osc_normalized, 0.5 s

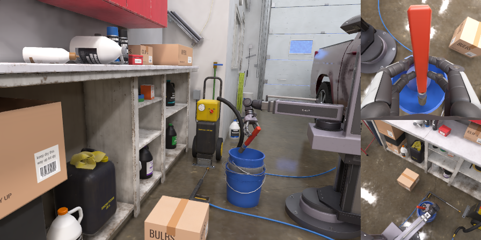R 509 55 534, -25 53 -81, 84 54 9, 22, tips 18 -19 146, 18 20 146, -18 21 145, -18 -18 146. Camera 344 1792 1004, 37 -90 -22, -92 -39 2

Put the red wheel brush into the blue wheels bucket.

[0.000, 0.001, -0.312, 0.000, 0.000, 0.000, 0.88, 0.000, 0.000, 0.000, 0.000, 0.000, 0.000, 0.000, 0.000, 0.000, 0.000, 0.000, 0.000]
